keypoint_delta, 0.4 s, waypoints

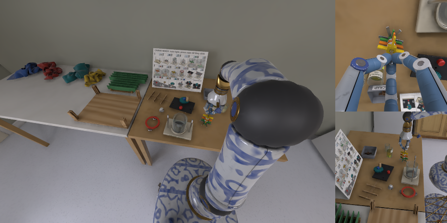R 241 486 398, 0 100 0, -71 0 71, 0, tips 0 -7 146, 7 4 146, -7 4 146. Base. Camera 624, 0 77 63, 100 0 0

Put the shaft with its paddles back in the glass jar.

R474431509525500475476500523t500526481i468481470m532481470 B500500500
